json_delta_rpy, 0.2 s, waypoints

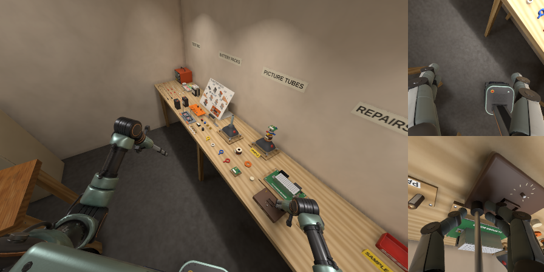R 480 -364 55, 33 -11 -94, 31 95 -1, 32, tips 0 -25 146, 12 24 146, -12 24 147. L 538 366 303, 31 2 -95, -1 -100 -3, 126, tips 0 75 145, 12 -74 147, -12 -74 147. Base. Head 11 43. Camera 134 15 853, 71 13 -69, 18 -98 0

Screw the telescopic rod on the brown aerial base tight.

{"right": {"position": {"x": 0.6, "y": -1.6, "z": -0.9}, "rotation": {"roll": 0.0, "pitch": 0.1, "yaw": 24.5}, "thumb": {"thumb_x": 0.0, "thumb_y": 0.0, "thumb_z": 0.1}, "index": {"index_x": 0.0, "index_y": -0.3, "index_z": -0.1}, "middle": {"middle_x": 0.0, "middle_y": 0.3, "middle_z": -0.1}}, "left": {"position": {"x": 0.2, "y": 0.0, "z": -0.1}}}
